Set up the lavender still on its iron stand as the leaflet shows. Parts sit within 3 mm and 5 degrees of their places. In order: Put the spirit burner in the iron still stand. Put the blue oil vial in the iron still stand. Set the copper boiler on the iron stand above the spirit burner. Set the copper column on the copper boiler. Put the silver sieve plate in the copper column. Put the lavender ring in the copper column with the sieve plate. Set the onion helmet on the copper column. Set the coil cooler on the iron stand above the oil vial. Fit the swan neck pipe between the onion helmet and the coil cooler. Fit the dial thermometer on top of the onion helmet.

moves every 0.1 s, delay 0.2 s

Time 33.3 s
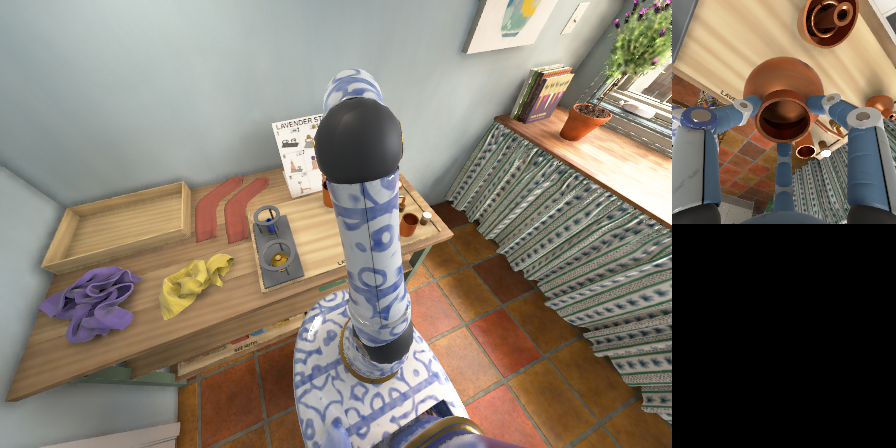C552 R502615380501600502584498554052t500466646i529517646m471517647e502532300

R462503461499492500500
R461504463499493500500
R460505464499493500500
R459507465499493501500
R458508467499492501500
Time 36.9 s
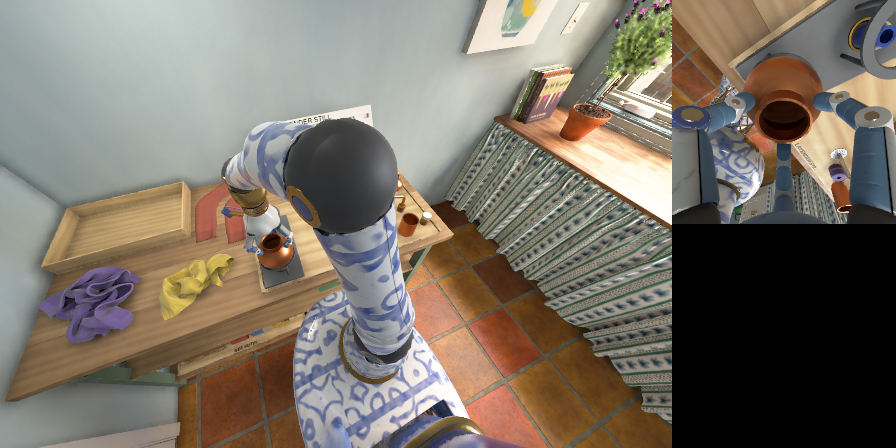C552 R449634339501600501564499577071t500456646i538522646m462522647e496530288

R508476502
R523476507
R539481512
R548489515
R551496516
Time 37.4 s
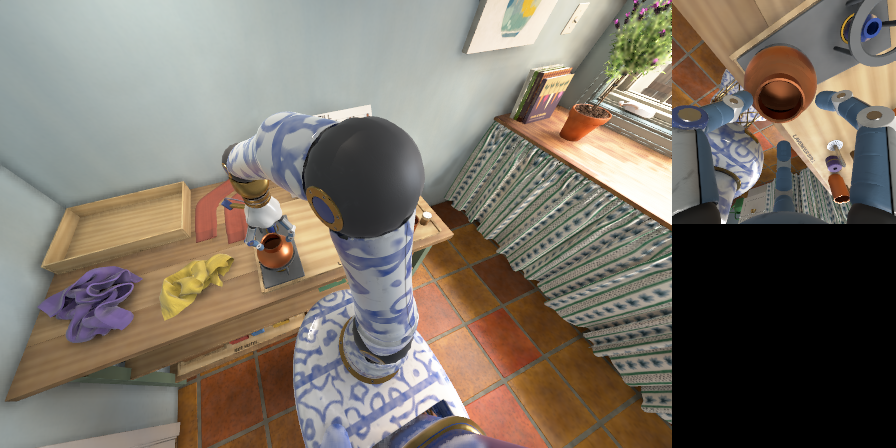C552 R458625342500600501564499577072t500456646i538523646m462522647e505528285

R552501516
R552503516
R552505516
R551506517
R552507516
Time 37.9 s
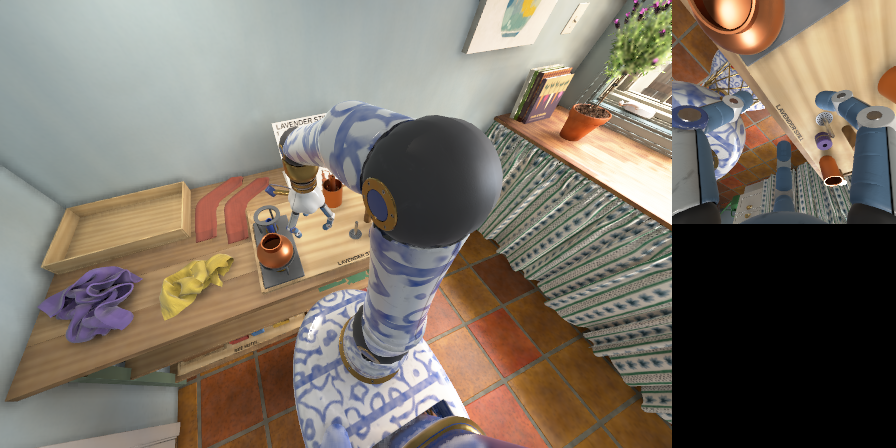C552 R485625350500600500564500577072t500456646i538523646m462522647e514527282

R551508516
R551509516
R551509517
R551510516
R551511516
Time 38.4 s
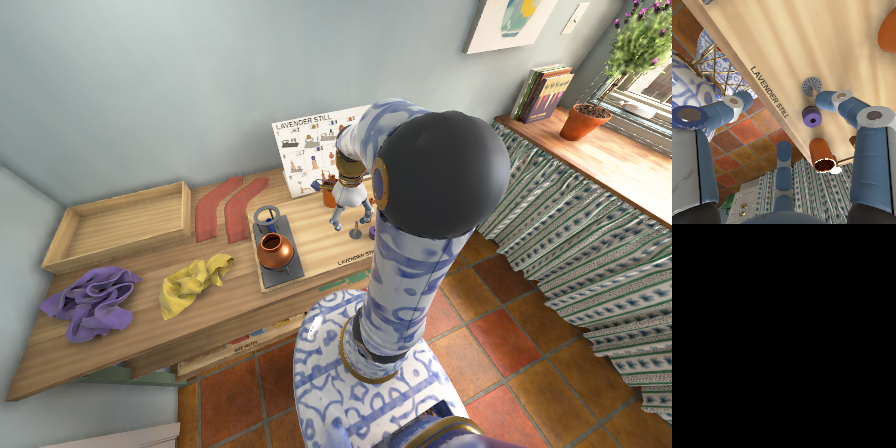C552 R510629357500600500564500577072t500456646i538523646m462522647e513527287

R551512516501500499500e489507528
R551512516
R551513516
R550513516
R548514515
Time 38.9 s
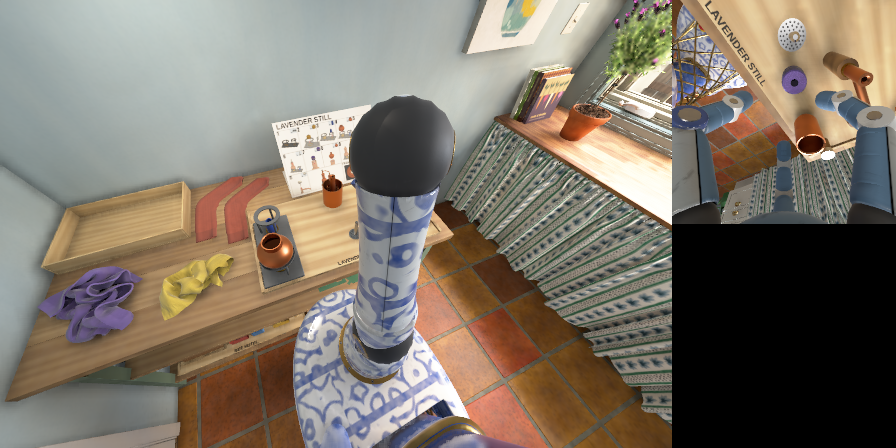C552 R537635365500600500564500577072t500456646i538523646m462522647e510531303

R544514514
R535513511
R526511508
R514506504
hold
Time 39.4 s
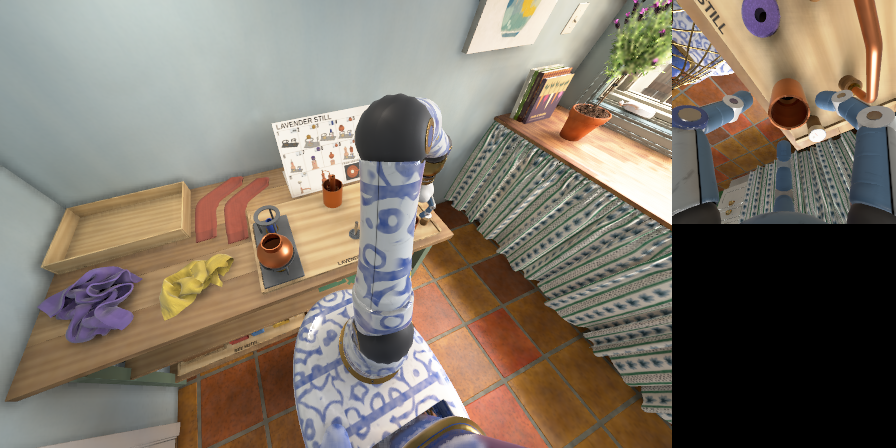C553 R561642372500600500564500577072t500456646i538523646m462522647e515539319

R499500500
hold
hold
hold
R499510499
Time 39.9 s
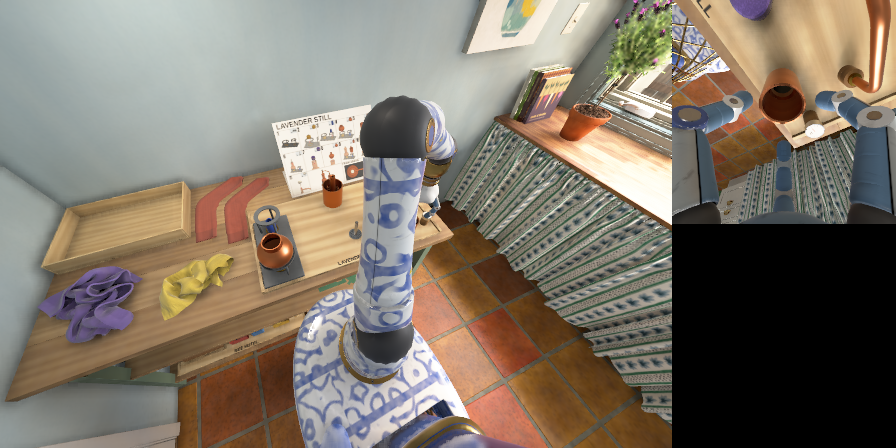C552 R562643372501600501564499577072t500456646i538523646m462522647e515539319

R499519499
R499522499
R500517499
R500510499
hold
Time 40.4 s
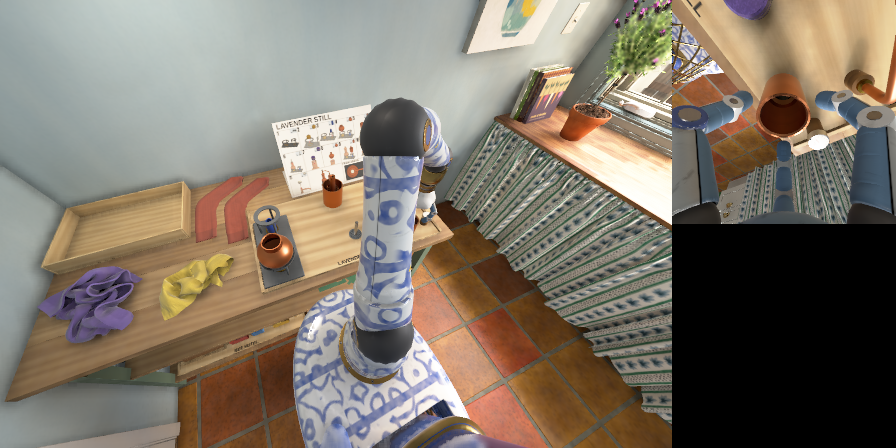C552 R562652372501600501564499577072t500456646i538523646m462522647e516542323

R500500500
hold
Rt500503500i498498500m503499500
Rt500505500i496497500m505497500
Rt500505500
Rt500505500i496498500m505497500
Rt500505500i496498500m505497500
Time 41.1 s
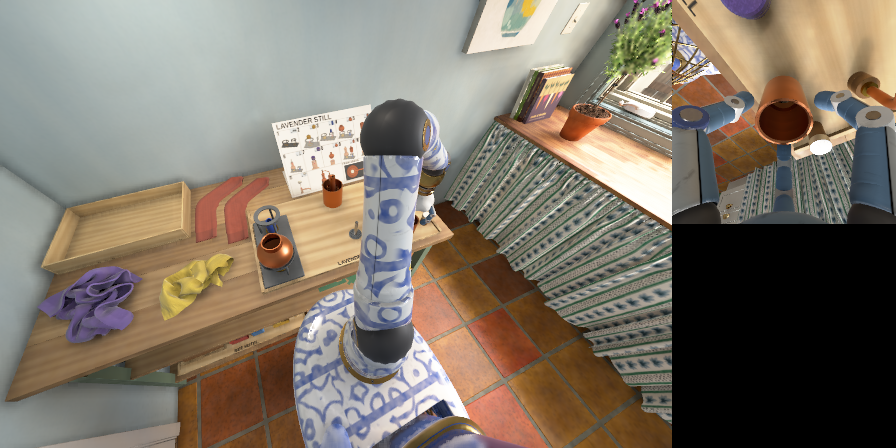C552 R562652372501600501564499577065t500460647i535520646m466520647e516542323

Rt500505500i496498500m505497500
Rt500505500i496498500m505497500
Rt500499500i496498500m500500499
Rt500502500i498499500m503498499
Rt500507498i493496498m509495497
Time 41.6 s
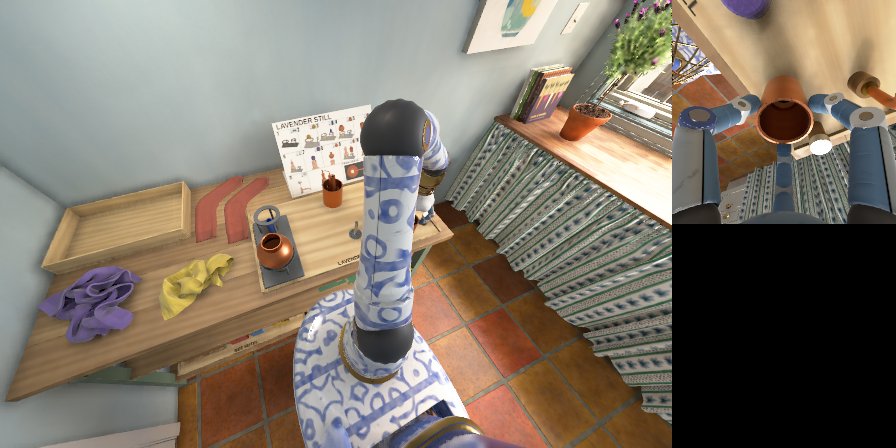C552 R562652372501600501564499577056t500463647i531518647m469518647e516542323

Rt500512496i489493496m515492495
Rt500513496i486492495m516491494
R499498500t500511497m515490495
R494487498m514490495
R487474496
R473470492t500511497
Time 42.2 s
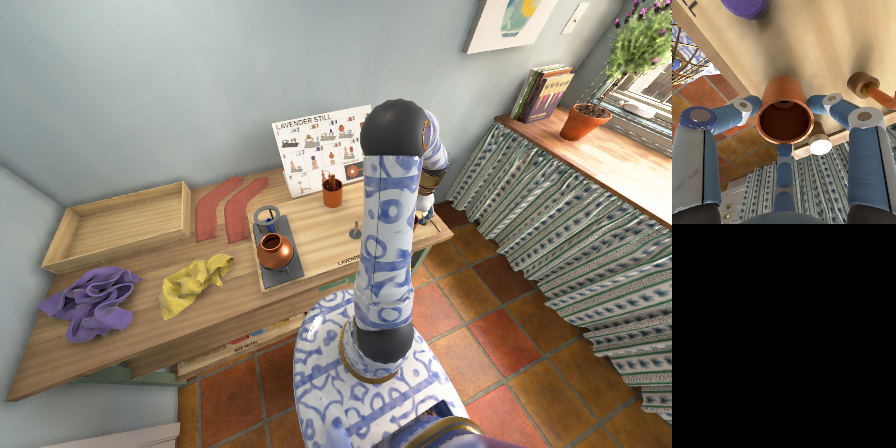C553 R561650372501600501564499577053t500465646i530518646m471518646e515541322

R461471489
R454474486
R451476485
R451479485
R450480485
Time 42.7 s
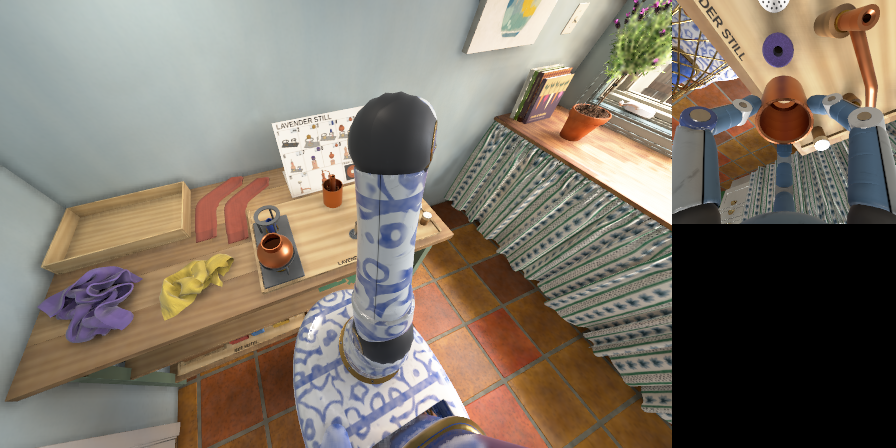C552 R538635365501600501564498577053t500465646i530518646m471517646e510531302

R449480484
R450481485
R450482485
R450482485
R449482484
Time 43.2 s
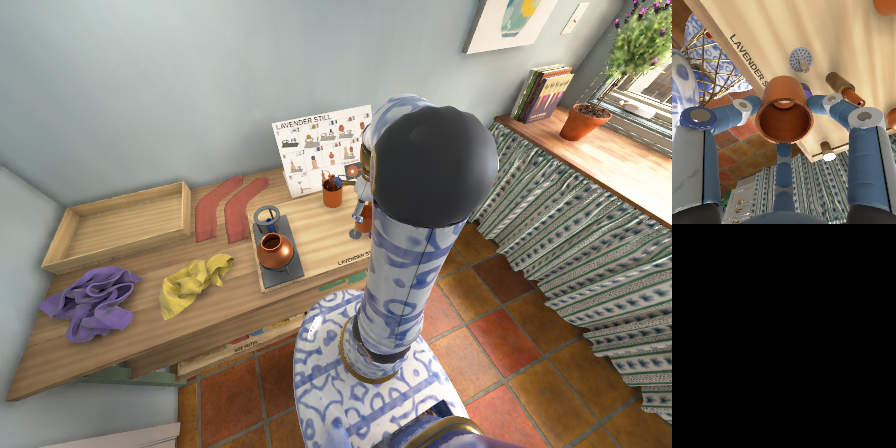C552 R514626358501600501564498577053t500465646i530518646m471517646e515527285

R448483484
R448483484
R449484485
R449485485499499501500
R448486485
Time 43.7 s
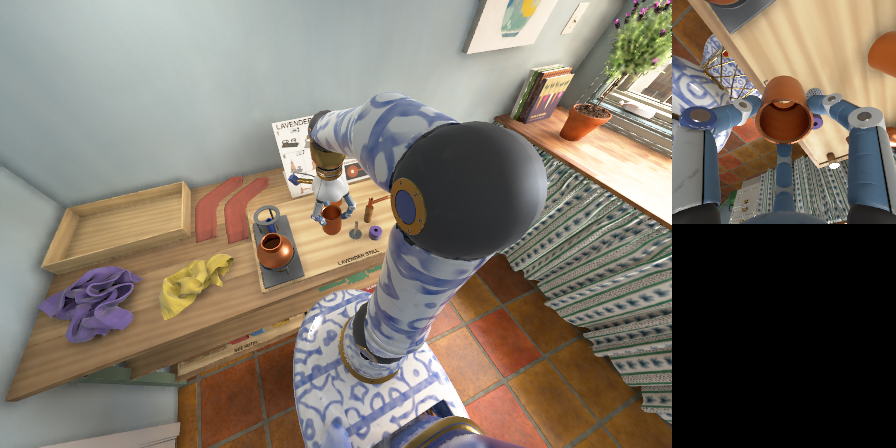C552 R487617350502600501564498577053t500465646i530518646m471517646e517526280

R448487484
R449488484
R450490485m513490496
R454493486
R464500489
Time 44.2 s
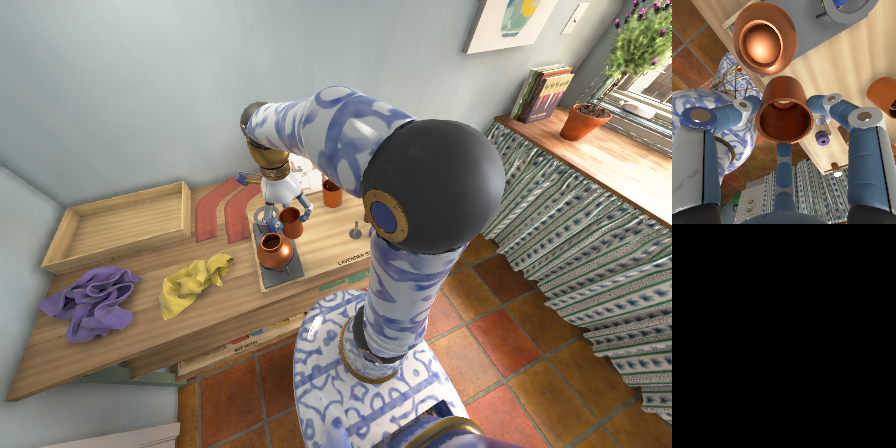C552 R460610343502600501564498577053t500465646i530518646m470517646e510527282

R477506493
R489506497
hold
hold
hold
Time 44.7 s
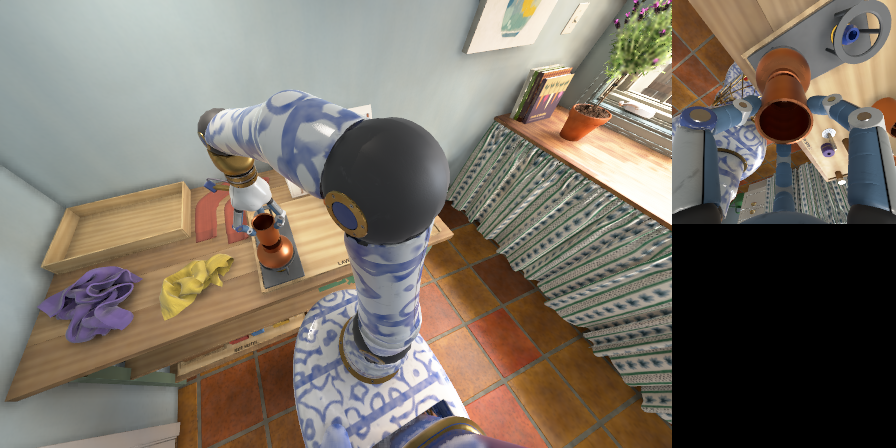C552 R449612339501600501564499577053t500465646i530518646m470517647e504528284

hold
R501505500
R501511500
R501514500500500499500
R500513500
